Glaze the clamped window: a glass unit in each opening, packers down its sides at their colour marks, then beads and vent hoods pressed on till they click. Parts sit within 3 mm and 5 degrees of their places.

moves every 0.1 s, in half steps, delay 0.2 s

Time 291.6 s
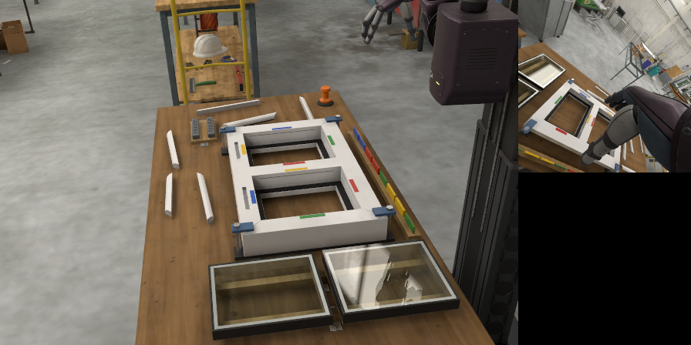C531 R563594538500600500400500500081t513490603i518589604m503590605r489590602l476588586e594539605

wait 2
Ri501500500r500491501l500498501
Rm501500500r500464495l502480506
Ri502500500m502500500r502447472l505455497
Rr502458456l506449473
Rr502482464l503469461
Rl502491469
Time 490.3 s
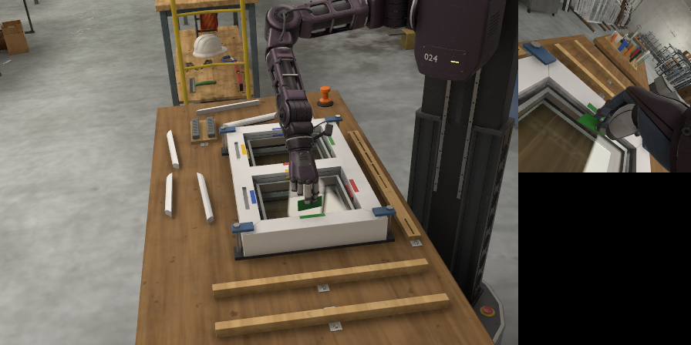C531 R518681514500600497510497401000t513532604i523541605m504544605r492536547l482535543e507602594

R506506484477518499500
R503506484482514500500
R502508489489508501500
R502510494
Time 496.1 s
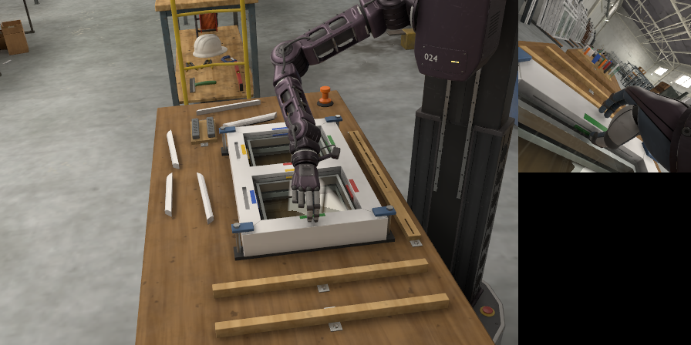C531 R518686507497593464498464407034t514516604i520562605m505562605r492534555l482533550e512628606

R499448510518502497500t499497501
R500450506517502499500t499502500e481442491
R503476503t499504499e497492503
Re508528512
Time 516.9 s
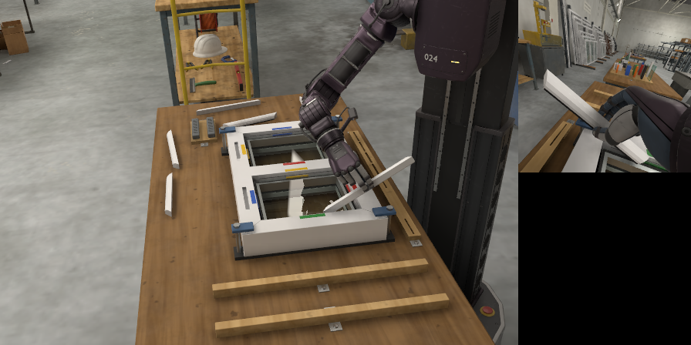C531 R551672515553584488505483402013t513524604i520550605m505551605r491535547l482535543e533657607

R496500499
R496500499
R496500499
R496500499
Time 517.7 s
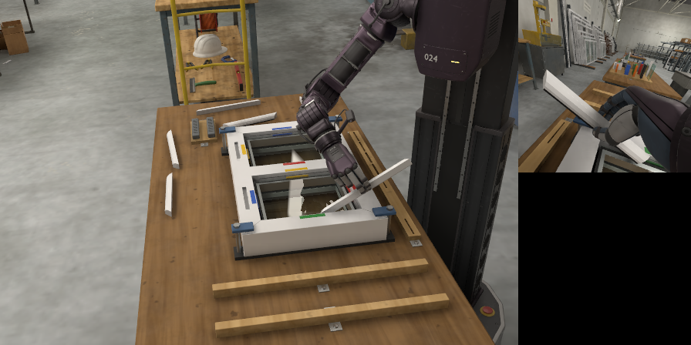C531 R549673515553584488505483402013t513524604i520550605m505551605r491535547l482535543e533657607

R506494502
R509486508
R512470513
R510460519
R491462516501500508500
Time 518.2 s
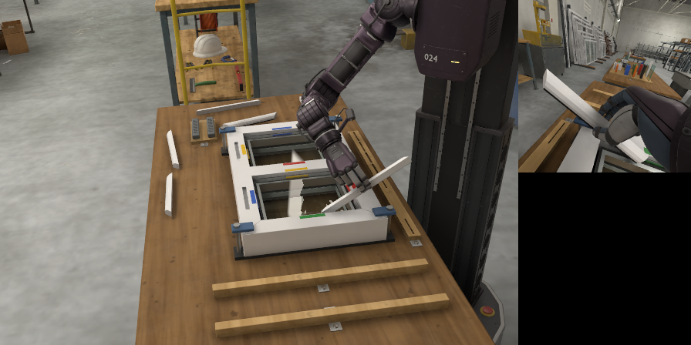C531 R550672516553584488504483402013t513524604i520550605m505551605r491535547l482535543e532656608

R468472512498500517500
R448484505499500523500
R438492501497500524500t500512496m501496498r500501500
R435498498497502527500
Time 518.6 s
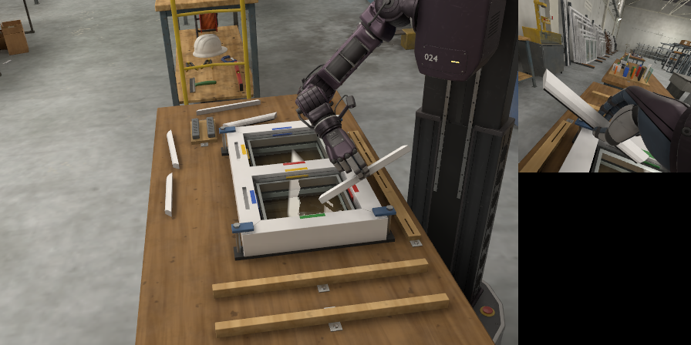C531 R546665519547587488506483402013t513524604i520550605m505551605r491535547l482535543e528652610

R435500498497502527500
R438500498497500527500
R438498498496500526500
R438498498496502526500
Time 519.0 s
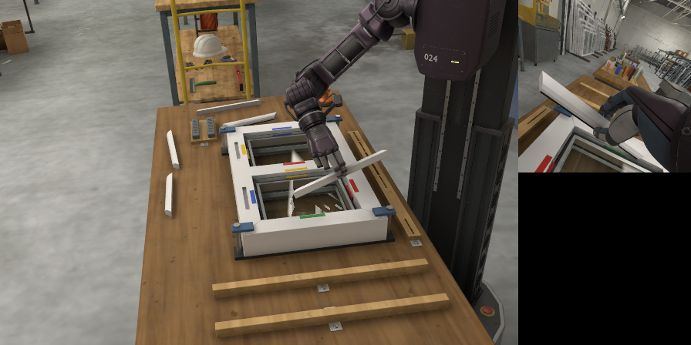C531 R530665519529595486509482402013t511525604i520550605m506551605r491536547l482535543e524648610

R438500498496502526500
R439506499497502527500
R445516499497502524500t502512497i499495499
R459534498497502519500
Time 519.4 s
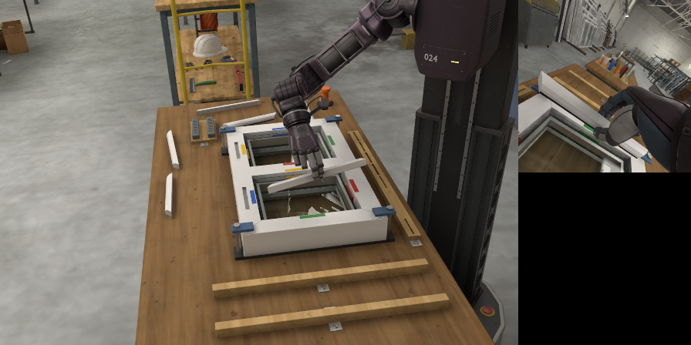C531 R517666519512598483511482402013t511525604i520550605m506551605r491536547l482535543e522645611

R476552500498500511500
R492560501
R500554500
R503532500
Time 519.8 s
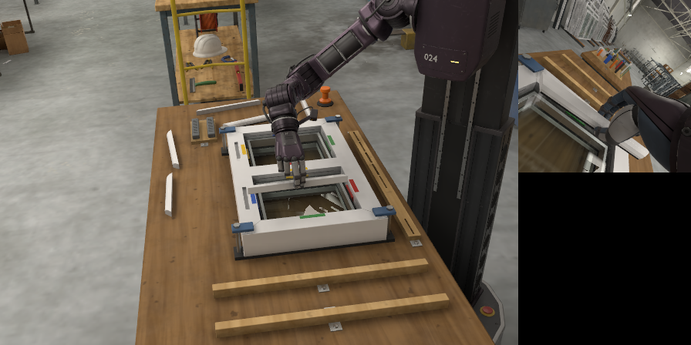C531 R510673518503598481512481403013t512525604i520551606m506551605r491536547l482535543e523647611

R504512501
hold
Rt503511497i499494498m499494498
hold
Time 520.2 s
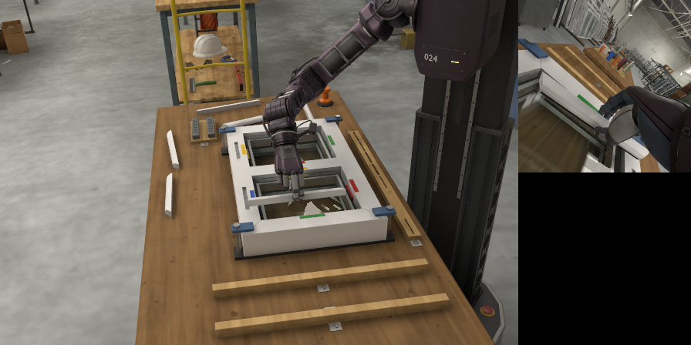C531 R510679518503598481512481403013t512525604i520551606m506551605r491536547l482535543e524648612

R508502491500504503500
R518510473499508507500
R528518466501510508500
R531522468499508507500
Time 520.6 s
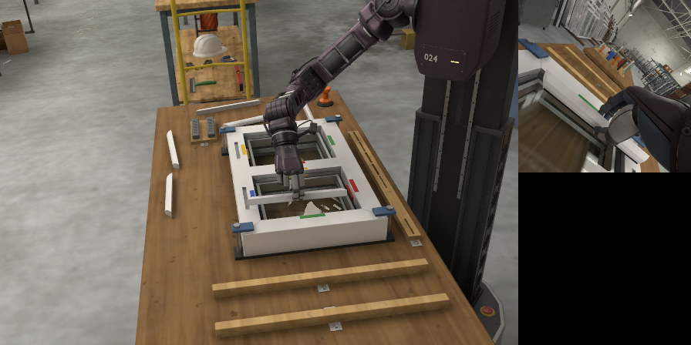C531 R511680518501598481511481402013t513525604i520551606m506551605r491536547l482535543e525649610

R529518480499506504500
R526510491
R524502497
R521502500
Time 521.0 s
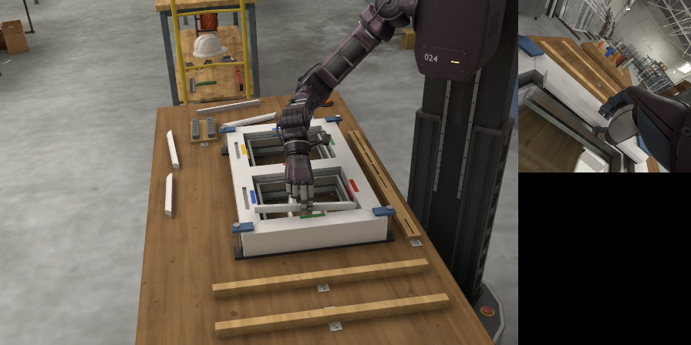C531 R516683512496598481507481402013t513525604i520550605m506551605r491536547l482535543e529653607

R516502500501500496500
R508504499501500493500
R501504499502500491500
R500506500501500490500
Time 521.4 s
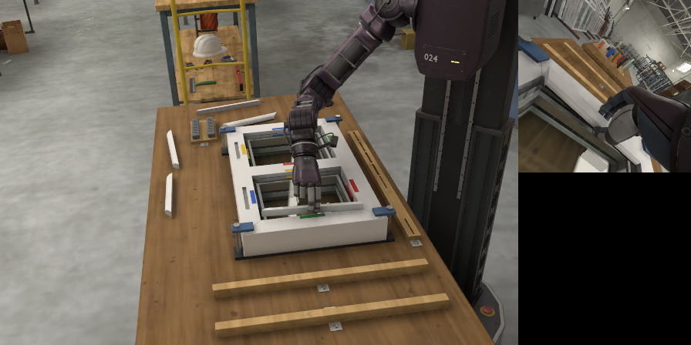C531 R519684512498598481506481402013t514525604i520551606m506551605r491536547l482535543e530654607

R501504499501498493500t500512496m500496498
R501502496501498496500
R504502493501496499500
R502502491
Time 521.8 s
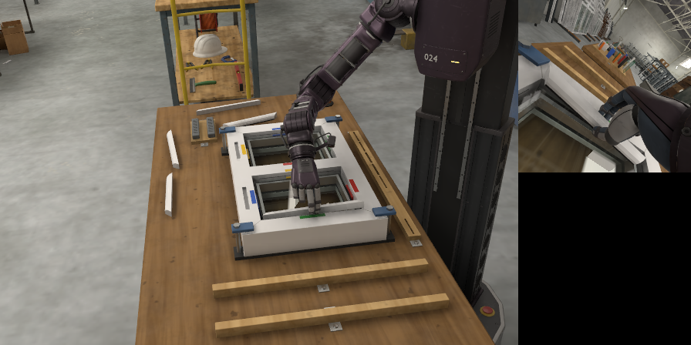C531 R519685512504598482506482402013t513525604i520550605m506551605r491536547l482535543e529653606

hold
R501500496
hold
hold
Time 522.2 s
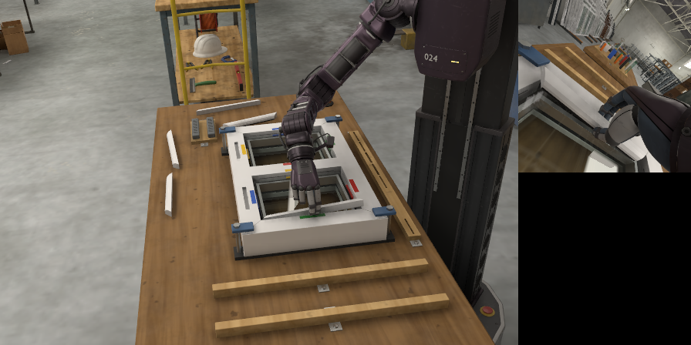C531 R519685511504598482507482402013t512524604i520550605m506550604r491536547l482535543e529653605

R505500497
hold
R505500497
R505500497
hold
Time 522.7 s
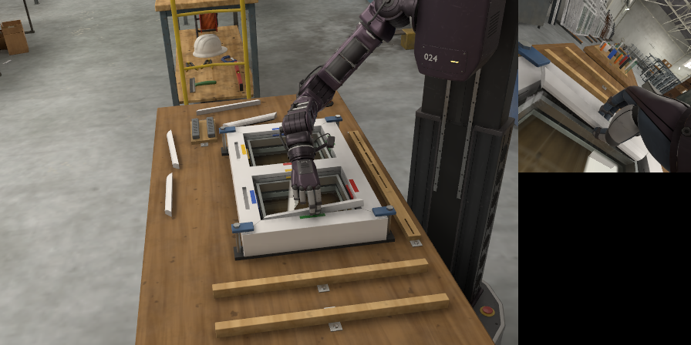C531 R520685511504598482507482402014t512524604i520549605m506550604r491536547l482535543e529653605

hold
hold
R501500499t503513497i499496499m499497499
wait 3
Rt502508498i500498499m500498499
Rt500501500i500499500m500499500
Rt500498500i500502500m500502500
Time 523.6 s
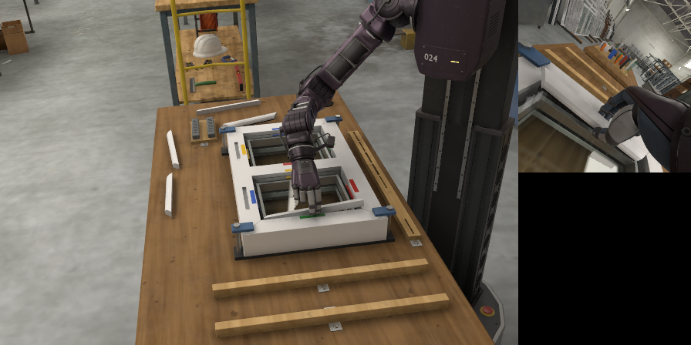C531 R520685511504598482507482402014t512523604i520550605m505551605r491536547l482535543e529653605

Rt500497500i500504500m500504500
Rt500494500i500511500m500509500r500499501l500500501
Rt501494500i500510500m500509501r500499504l500499503
R503498500t501497500m500506501r500499503
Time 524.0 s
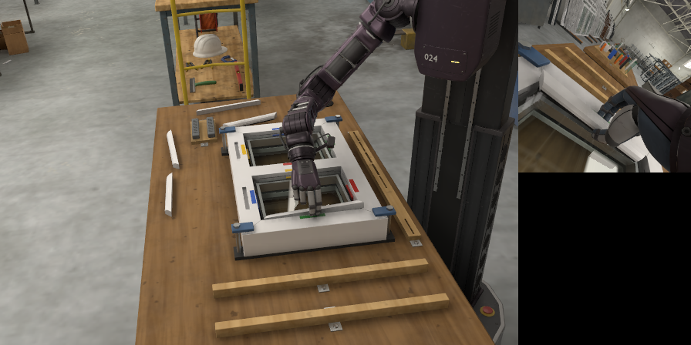C531 R520685511504598482507482402026t512518605i520557605m505557605r491535548l481535544e529653605

Rt500501500i500502500r500499506l501499504
R503496500504500501500t500502500r500499504l500500503
R504490498513502503500r500500504
R505484497522502506500r500500502l500500501
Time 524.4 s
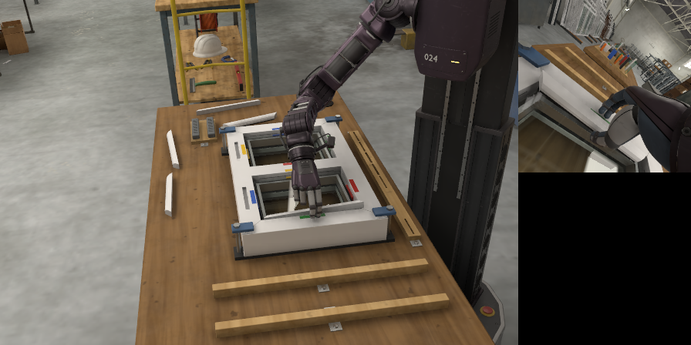C531 R520685511504598483507483402031t513517605i520561605m505561605r492534553l482534548e529653605

R504482498524500506500
R499484507522500506500
R493494520513500503500l501500501
R490504529
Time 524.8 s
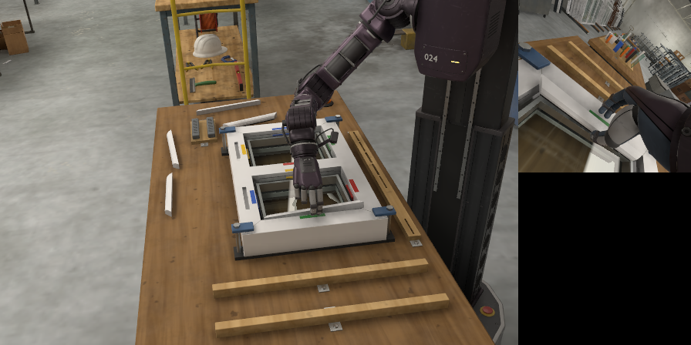C531 R520682511501600498507498400030t513518604i520561605m505561606r492534555l482534549e527650600

R494516522
R499522507l500499501
R503524500
R504520498
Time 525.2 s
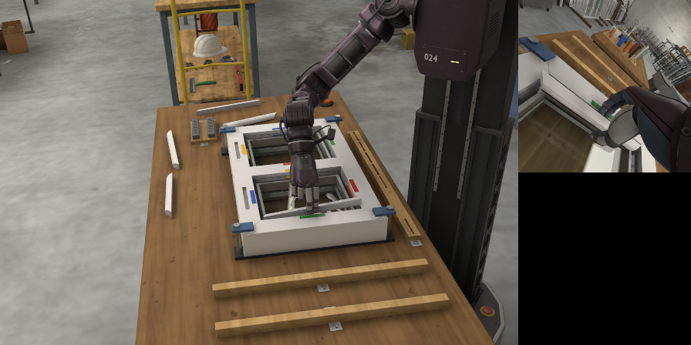C531 R518685516500600500507500400030t513518604i520561605m505561606r492534555l482533550e526650603

hold
hold
Ri501503500m500504501
hold
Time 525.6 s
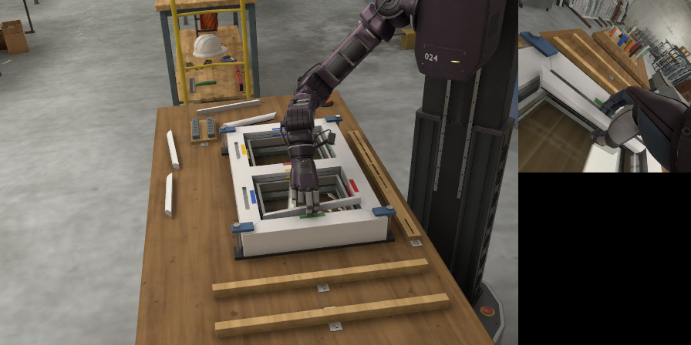C531 R518686516500600499507499400027t513518604i520558605m505557604r492534555l482533550e527651603

R501508499m501505502
Ri501504501m501506502
Ri501504501m501507502
R503496497500500500500i500504501m500507502
R502484494496500499500i500504501
R501478493486500498500m500507502
R501482496474500499500i500503500
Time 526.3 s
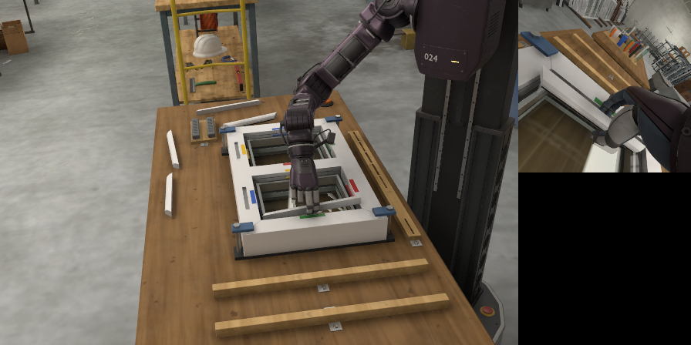C531 R518685516500600498507498400031t513518605i520561606m505562605r492534555l482533550e527651604

R500490500467500498500i500499500m500498500
R500490500466500499500m500496499
R500502497473500497500i500498500m500496499
R500516497484500500500
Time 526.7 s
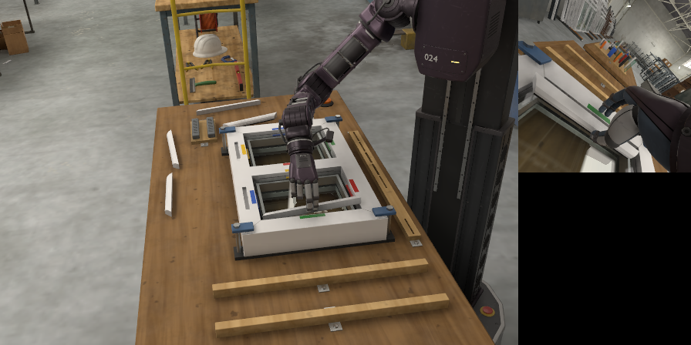C531 R518682514501598478506478403032t513518604i520562606m505563606r492534555l482533550e528653610

R501522493493500499500
R504518490497500500500m500499500
R506508487
R505502486
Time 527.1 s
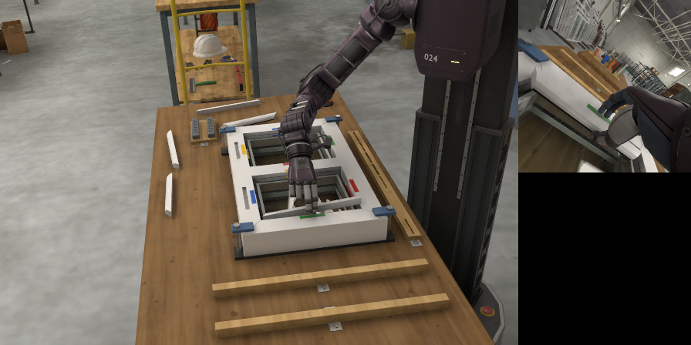C531 R518686513502596471506471405031t513518604i520561606m506561605r492534555l482533550e530655611

R503500484
R503500484
R502492494
R503482505
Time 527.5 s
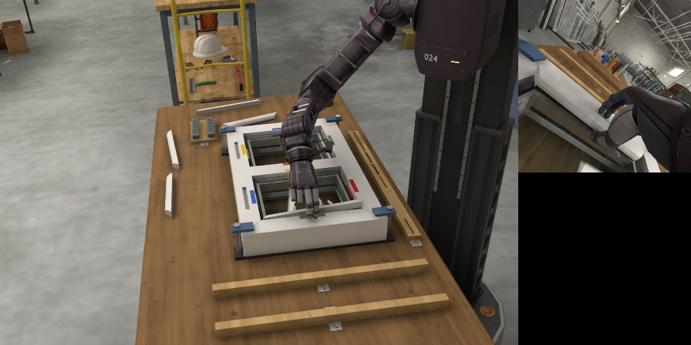C531 R518686510502596471506471405031t513518605i520561606m505560605r492534555l482533550e531655609

R502474507
R502472504
R501480501
hold
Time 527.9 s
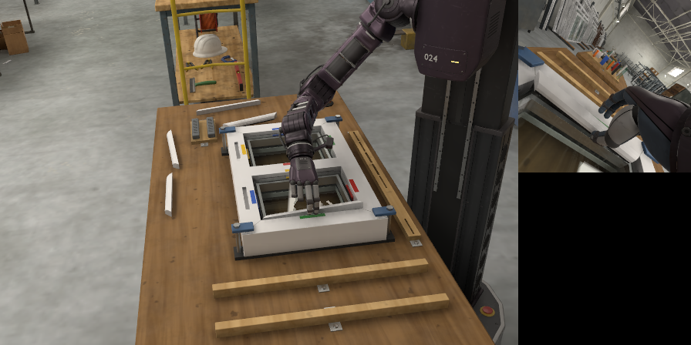C531 R518681511502596471506471405030t513518605i520561606m505560605r492534555l482533550e530654610

hold
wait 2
R501498499510500501500
R501498496520500502500
R502498494530500502500
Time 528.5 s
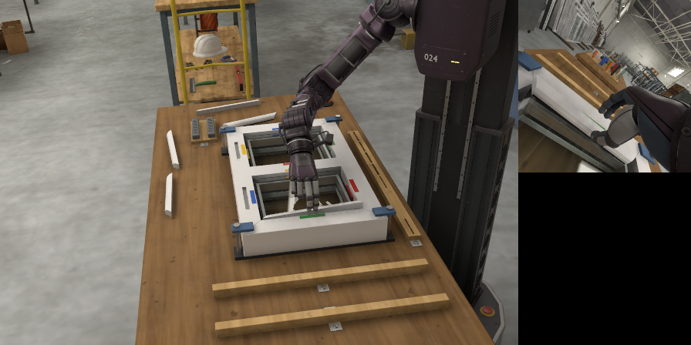C531 R518681511502597475506474404030t513518605i520561606m505560605r492534555l482533550e529653609

R504498496536500502500
R503498500533500502500
R502500507524500503500
R504508520514500502500
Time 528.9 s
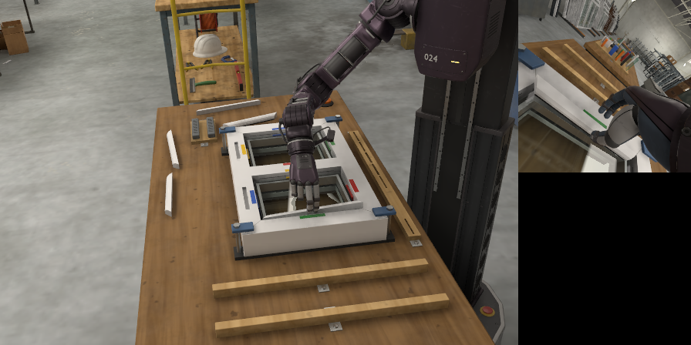C531 R518681511500600496507496400030t513518605i520561606m505560605r492534555l482533550e526649601

R503514527
R504520522
R502520510
R503526503i500499499
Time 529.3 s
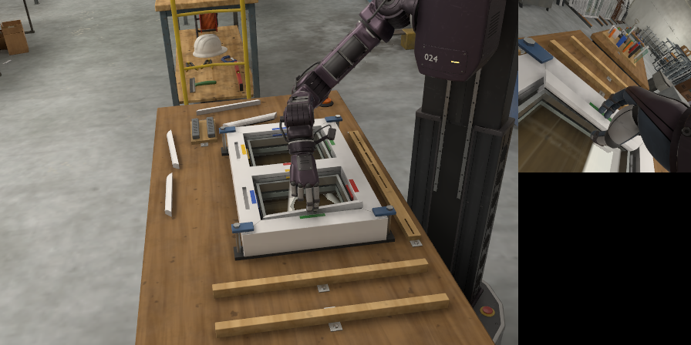C531 R518683515500600500506500400030t513518605i520561606m505560605r492534555l482533550e526649603

R501522499
R504514498i500501500
Rm500503501
hold
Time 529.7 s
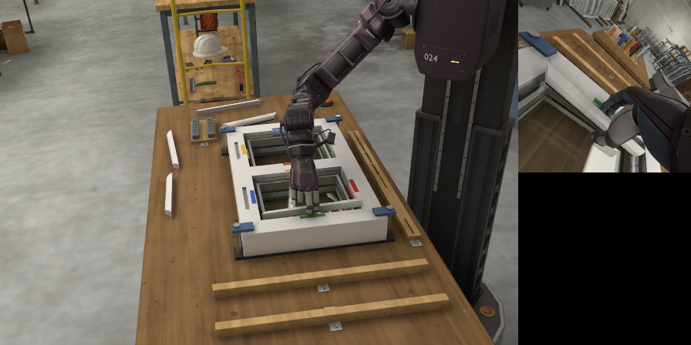C531 R518686516499600499506499400028t513518605i520559605m505557604r492534555l482533550e527650603

R503508497i500503501m500505501
hold
Ri500504501m500506502
Rm500507502
R501500496499500499500i501504500
R501486496496500499500i501504500m500507502
R501478493484500500500i501504500m501508503
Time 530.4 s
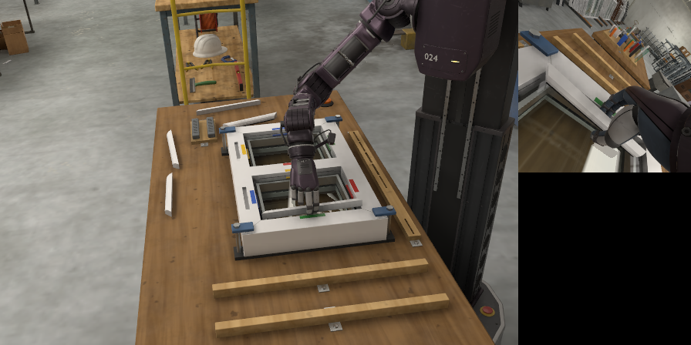C531 R518686516500600498506498400029t513518605i520560605m505559604r492534555l482533550e527650604

R501478493472500499500i500504500
R501488496464500498500i500499500m500498500
R500494497464498498500m500495498
R500506497473500497500
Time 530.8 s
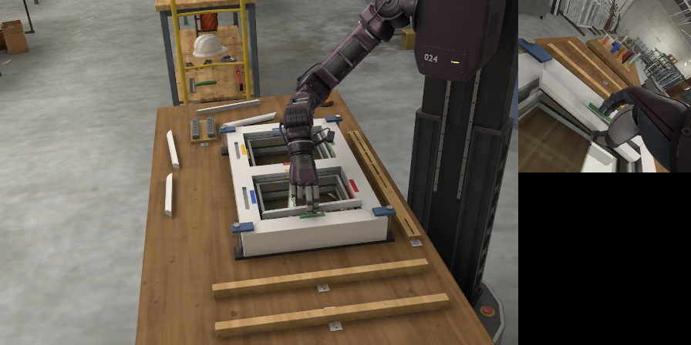C531 R518683514501599483506483402034t513518604i520563605m506565607r492534555l482533550e528652609

R500520494486500498500i500499500m500498499
R502522491
R505514486
R505504483
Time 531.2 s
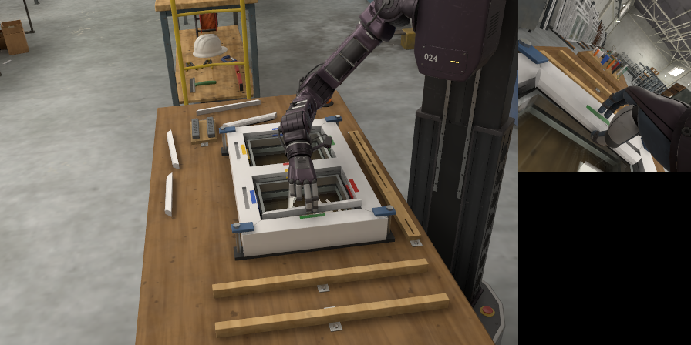C531 R518686512502596471506471405030t513518604i520561605m506561605r492534555l482533550e530654611

R506500481
R504494490
R501486501
R502476507
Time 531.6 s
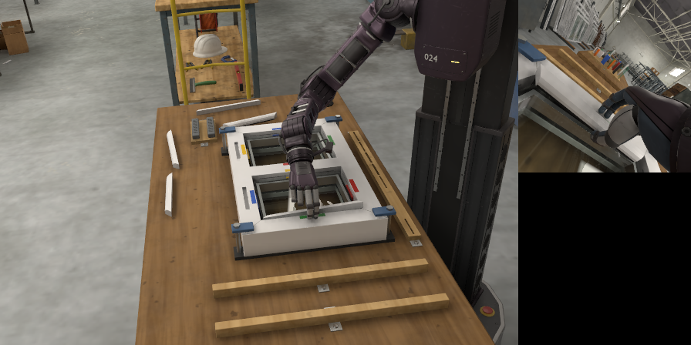C531 R518686510502596471506471404031t513517605i520561605m506561605r492534555l482533550e530655608

R502472507
R503476503
hold
R501496499
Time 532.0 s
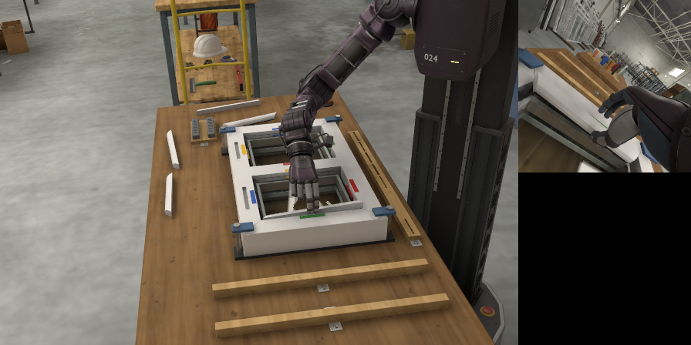C531 R518681511502596471506471404030t513518605i520561605m506561605r492534555l482533550e529653610

hold
hold
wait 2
R503498500510500501500
R503498497520500502500
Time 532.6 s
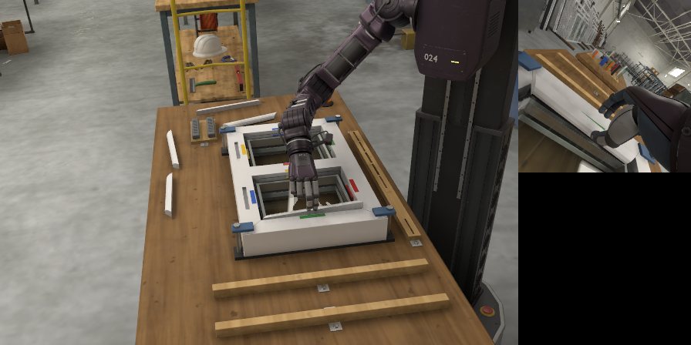C531 R518681511502596471506471404030t513518605i520561605m506561605r492534555l482533550e529653609

R502498494530500502500
R502498494534500504500
R503500500531500504500
R505500507524500503500
